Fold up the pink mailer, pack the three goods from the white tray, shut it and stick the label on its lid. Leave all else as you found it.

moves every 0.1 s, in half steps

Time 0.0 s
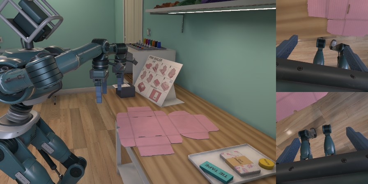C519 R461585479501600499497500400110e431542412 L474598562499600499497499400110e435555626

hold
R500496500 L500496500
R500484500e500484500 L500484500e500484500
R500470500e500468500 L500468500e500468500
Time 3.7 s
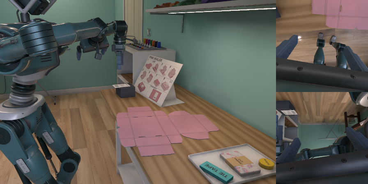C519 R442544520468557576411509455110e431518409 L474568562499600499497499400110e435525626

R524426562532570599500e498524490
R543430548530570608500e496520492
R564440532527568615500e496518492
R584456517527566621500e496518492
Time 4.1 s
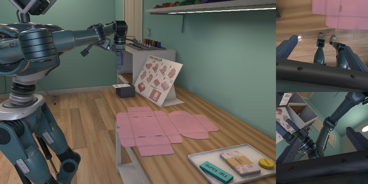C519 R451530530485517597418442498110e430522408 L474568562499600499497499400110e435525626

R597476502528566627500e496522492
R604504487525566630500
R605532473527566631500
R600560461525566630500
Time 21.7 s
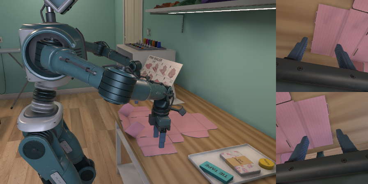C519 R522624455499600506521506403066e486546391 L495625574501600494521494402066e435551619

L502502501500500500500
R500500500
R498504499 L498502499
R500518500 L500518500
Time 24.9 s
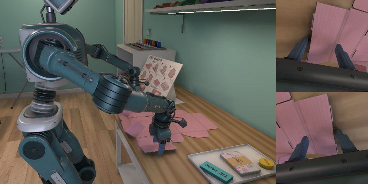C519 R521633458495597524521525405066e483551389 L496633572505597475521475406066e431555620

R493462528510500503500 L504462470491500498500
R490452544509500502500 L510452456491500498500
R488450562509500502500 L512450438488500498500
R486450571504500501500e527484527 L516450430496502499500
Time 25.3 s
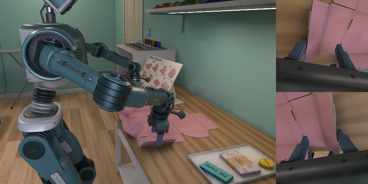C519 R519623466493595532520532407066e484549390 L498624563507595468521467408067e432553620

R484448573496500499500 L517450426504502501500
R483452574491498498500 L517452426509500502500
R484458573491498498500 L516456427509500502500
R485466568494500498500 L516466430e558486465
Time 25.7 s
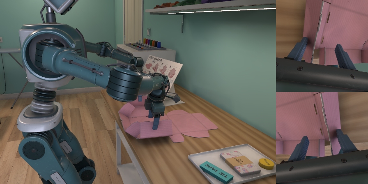C519 R516613481494596527521528406066e491546399 L501613548506596473520472406067e443551614

R487476559496500499500 L516476440503500500500e547490468
R491488536 L509488464
R498498509500500500504 L501498493502500501504
R507504469496500499500 L493504531504500501500
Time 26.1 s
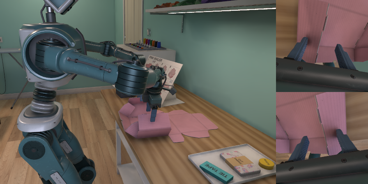C519 R514610489494597525521525405068e495544405 L503610541505597475521475405070e450550610

R514506436491500498508 L486508564509500502505
R519508414488500498500 L481510586513500503500
R522510407487500497503 L481510596515500504504
R534510409485500496500e478486464 L491508596516500503500
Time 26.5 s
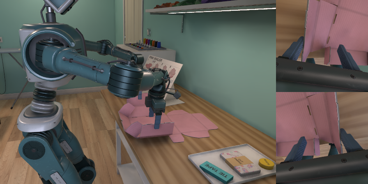C519 R518611473496599517521517404079e490543396 L499612557503599483521483404080e442548616

R545510423485500496500e488486480 L509508590516500503500
R568506465488500498500 L547506562510500503500
R589504506493500499496 L583504535506500502495
R599502527496500499500 L603502517504500501500e571500452
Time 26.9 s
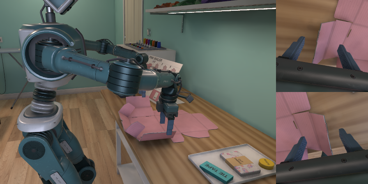C519 R532613464498600509521509403075e492542399 L508613571502600491521491403076e444548615

R594506531496500499495 L598506510506500499494e569496448
R567522545 L578522487506500499500
R536540560497500497496 L559540463503500500496
R510548560 L536548450
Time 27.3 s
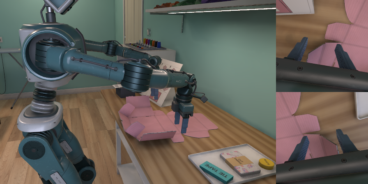C519 R547617473498600506521506403066e499546416 L525618568501600494521494402066e458549603

R496544551 L518542453
R494526529 L505526468
R497508510
hold
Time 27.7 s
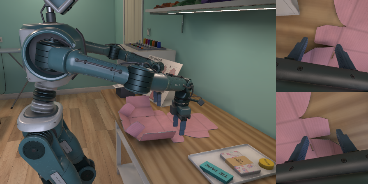C519 R546623480499600506521506402066e500549422 L528624562501600494521494402066e461553597

hold
R502520501 L501520498
R502540504 L505540497
R500550503e500522518 L505550494
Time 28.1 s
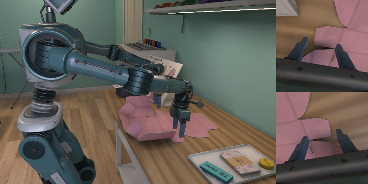C519 R546627480499600506521506402066e500551423 L528628561501600494521494402066e461555596

R500546503e499516514 L505546497
R499538502 L503538497500502500500
R500526503500502500500 L501526498
R500512510 L500512490
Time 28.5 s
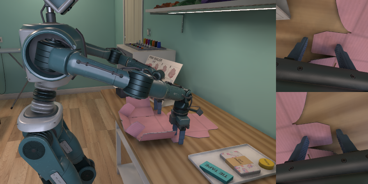C519 R546635481499600506521506402066e499555426 L529636561501600494521494402066e462559593

R497504516 L503504484
R496504520 L505504478
R493504521 L505504478
R496500515 L503500484
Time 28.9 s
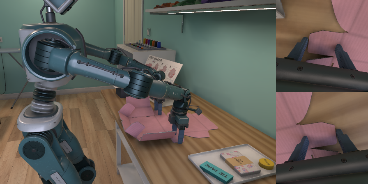C519 R546635483499600505520505402067e500555428 L529636558501600495521495402066e464559591

R497496510 L502496488
R495482512 L502482488
R496466515 L503466487
R496458520 L504456480e506476505
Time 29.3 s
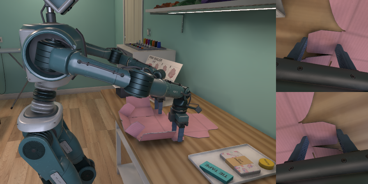C519 R546632484499600504520504402067e500553428 L530633558501600495521495402067e464558591

R494456526 L504456473e507474501
R491456536 L508458462
R489464538506498502493 L508464462496500499493
R498490506513498503500 L501488496487500497500
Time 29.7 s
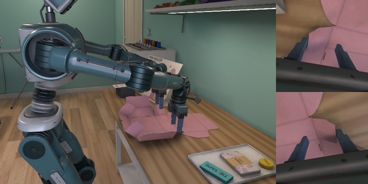C519 R545623488499600505520505402067e501549429 L530623554501600496521496402062e466553591

R507520467520498504483 L493520531478502495488
R509544451523500506500 L488544549475502495500
R507548459526500506500 L490548541475500495500
R505540475522500505500 L494540523478500495500
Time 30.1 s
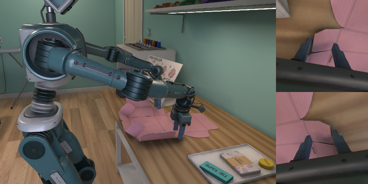C519 R546630480496598520520520404050e498555419 L529630561504598480520480404050e458558598

R500526497520500504500e491516485 L499526502481500495500
R497510516516500503500e497508497 L504510485485500496500
R496496520512500502495 L504498480488500498495
R496482520509500502500 L505482478490500497500
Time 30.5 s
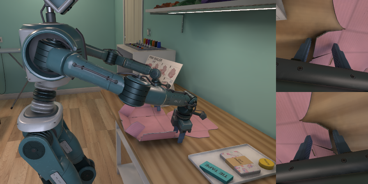C519 R546633482493595531520532407050e496557418 L529633560507595469520468407049e456561599

R496472515509500502485 L504472485491500498486
R497466513507500501500 L503466487493500499500
R496470517506500502500 L504468480494500501500
R493472533 L508472468e509486495
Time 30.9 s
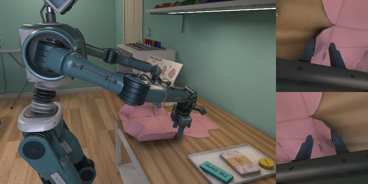C519 R545626485492593536519537409040e496556416 L530627556508593464519463409035e456560600

R489476551 L511478452498500499500e520486485
R488484562 L512486438
R485496565 L515496432
R485514565 L513512433
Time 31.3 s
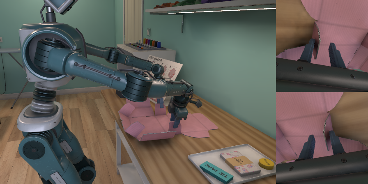C519 R543623497492593537519537409035e499555423 L532623544508593463519462409035e461559595

R486530561 L514528439
R489538548 L511538452
R494538536 L508538462
R495528522 L505528478
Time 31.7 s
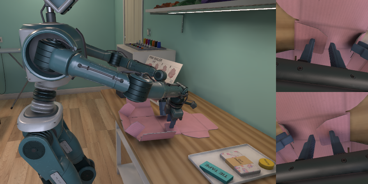C519 R541630508492593537519537409035e499559432 L535630533508593463519463409035e465562586

R496514507 L501514493
R503482487496500499500e505482488 L497482516504500501500
R508458468490500500500e511462478 L493458533509500502500
R512458451480500502500 L489458551518500510500
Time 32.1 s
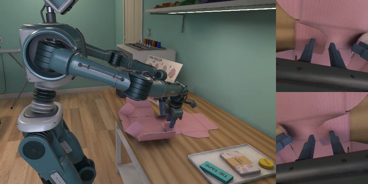C519 R541627506492594533520534408035e500556431 L534627536507594466520466408035e465561588

R510480444471498504496 L487480557524502518496
R510500446465498508500 L488500552529502521500
R508510455465498510488 L490512544528502523491
R503524468467496512500 L490524531527502524500
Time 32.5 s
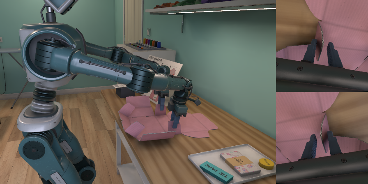C519 R543626495487599511519513403022e501552436 L532626546493599485522487403022e468556585

R499530479470496511500 L490530518524504525500
R498522490481498508500 L494522508514502514500
L497508503506500505500
L499500502502500501500
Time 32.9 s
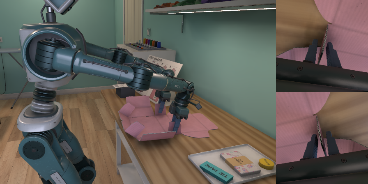C519 R543630492481598497520500402021e500554446 L530630549482598496521500402022e472557575

hold
hold
L503500500498500499490
L502500501500502500478
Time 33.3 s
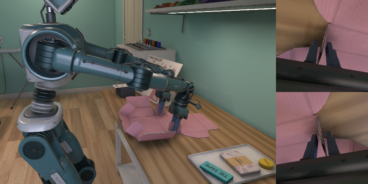C519 R543630492481598496520500402021e500554446 L530630549481598496521500402015e472557575

hold
L500500500500500500500
hold
R497500500499500502496 L500500500500500497500
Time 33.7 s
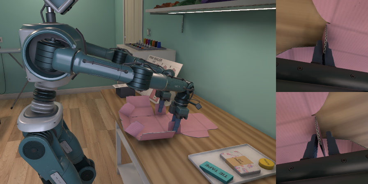C519 R543630492481598496520500402021e500554446 L530630549481598496520500402002e472557575

R496496499497500503500 L498498499503500484500e491488539
R491494498498500506500 L496496499506500471500
R490490500498500509500 L491496498508500465500
R488492498498500509500 L491496498508500465500
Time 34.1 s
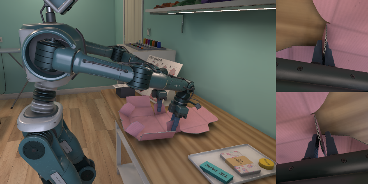C519 R541628492477597495520500402017e500554447 L529629549501600501521501402002e468554586

R488492498498500509500 L491498498506502464500
R487492497498500509500 L491500498506502464500
R488492498498500509500 L490502497506502464500
R487492497498500509500 L490502497506500464500
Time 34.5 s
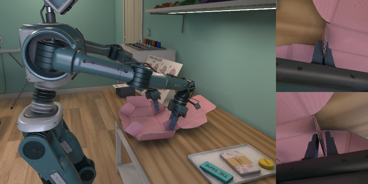C519 R538627491471595493520499402017e500554447 L527628548527596506520500402002e462553596

R487492497499500507500 L490504497506500464500
R487494497498500509500 L490506497508500465500e482508519
R486494499500500510500 L488508495508502465500
R486496499498500509482 L488508495505502468500
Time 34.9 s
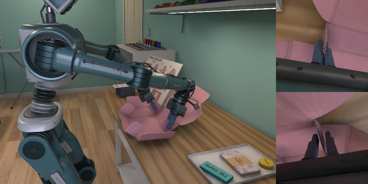C519 R535625491465593493520500402017e500554448 L525627548552585511520500402002e458554600

R491498498 L493510496502502481500
hold
L498510499500500500500
L500510500500500500520
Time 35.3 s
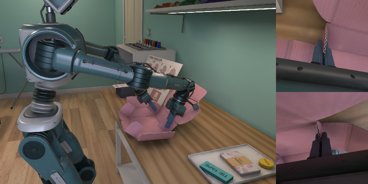C519 R534625491464593493520500402002e500554447 L524627548556582511520500402003e456556602

hold
hold
hold
R498502499500500497500 L497496500
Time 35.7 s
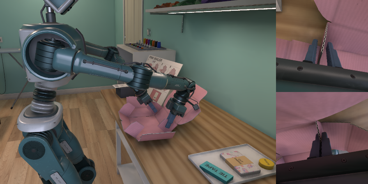C519 R534625491463593493520500402002e500554447 L524628548556582511520500402022e456557601

R497504497503500484500 L484480497501500506500
R493506496506498471500e509480427 L469458493498500512506
R489508494506498464500 L455436492498500519500
R489510494506500464500 L445428491497504523510e496448520
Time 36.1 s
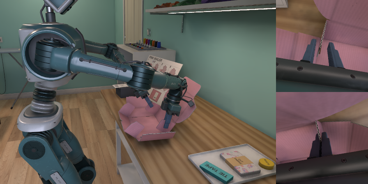C519 R532625490482598497520500402002e501551435 L516618546548587510519500402033e455552604

R489514494505500465500 L442436489501520527500
R491514495505500465500 L444452490506540528510
R491516495505500465500 L451470493508552528500
R491518495507500467500 L458482494510558526511
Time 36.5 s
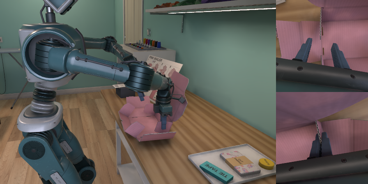C519 R530626490508600502520500402002e500548424 L505609544532595501489505401051e453542608

R489520494505500468500 L464490494511560525500
R489522494505500468500e493502476 L465494495509562523511
R491524495505500468500e494506482 L467496496509562523500
R491524495504500473500e495510488 L467494496509562520508
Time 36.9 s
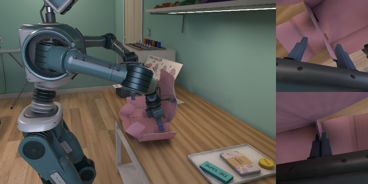C519 R528628489533594507520500402002e499548418 L497607543516599497445506417071e453538609

R493520496503500484500e495514493 L465498495509562520500
L465504495509562518506
L464516494509562515500
L462526492507564514500
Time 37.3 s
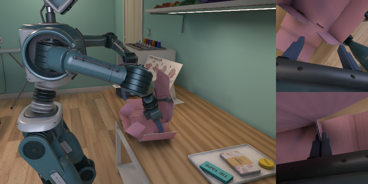C519 R528629489538592508520500402002e498549417 L489609542503600499413502450080e455536608

L465538492504560508500
L468544492503554503500
L481532495502532501500e504508495
L494512498500512500500
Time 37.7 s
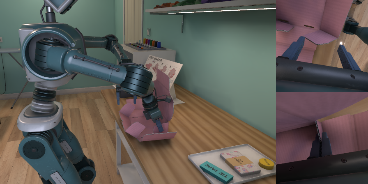C519 R528629489538592508520500402002e498549417 L484615540500600500402500479080e456540607

hold
hold
hold
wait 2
L504500501
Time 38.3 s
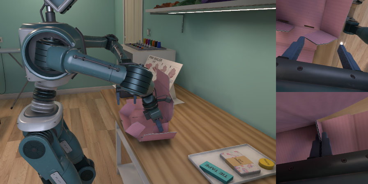C519 R528629489538592508520500402002e498549417 L484616540500600500402500480080e455539607

hold
hold
hold
L517514501
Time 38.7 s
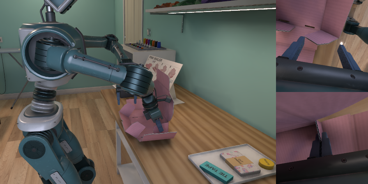C519 R528629489538592508520500402002e498549417 L484616541500600500402500480080e455539607

L534524502
L543516504
L545500508
L545494511
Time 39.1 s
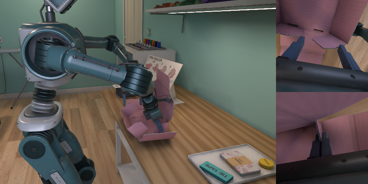C519 R528629489538592508520500402002e498549417 L493617542500600500402500480080e458540604

L544500510
L541504510
L539508509
L539512509
